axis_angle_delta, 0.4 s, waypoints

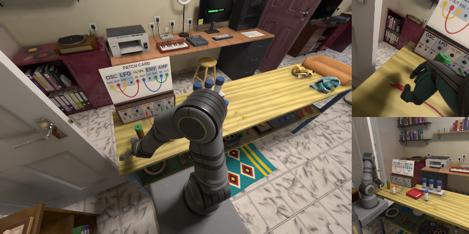R 371 224 40, 3 32 -95, 100 -7 1, 9, tips 14 24 90, 15 56 91, 5 36 62. Base. Camera 10 130 669, 59 -24 -77, -37 -93 0

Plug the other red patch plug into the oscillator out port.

position: 0.1 0.9 -4.4; rotation: 0.17 0.21 0.96 3.6; gripper: 0.9; thumb: 0.0 0.0 0.0; index: -0.1 0.0 0.0; middle: 0.0 0.0 0.0
